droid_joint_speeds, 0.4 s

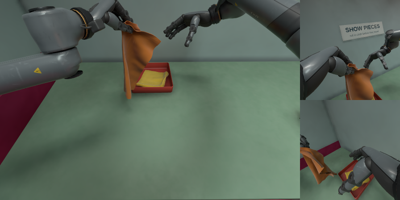R joints 86 53 -66 57 141 -69 1, 685 -108 282, -42 62 -66, 83 56 -1, 96, tips 16 -13 122, 29 106 124, 6 107 125, -18 107 121. L joints 59 82 -51 132 23 -36 100, 584 64 362, 48 -57 -67, -79 6 -61, 0, tips 16 -40 125, 24 -52 125, 6 -53 126, -13 -48 121. Torso joints 584. Base. Head 0 49. Camera 129 0 536, 66 0 -75, 0 -100 0

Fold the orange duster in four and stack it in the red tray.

[0.00, 0.00, 0.00, 0.00, 0.00, 0.00, 0.00, 0.00, 0.000, 0.000, 0.000, 0.000, 0.000, 0.000, 0.000, 0.000, 0.000, 0.000, 0.000, 0.000, 0.54, -0.11, -0.23, 0.03, 0.60, -0.67, -0.44, 1.00, 0.000, 0.000, 0.000, 0.000, 0.000, 0.000, 0.000, 0.000, 0.000, 0.000, 0.000, 0.000, 0.000, 0.000, 0.000, 0.000, 0.00, 0.00]
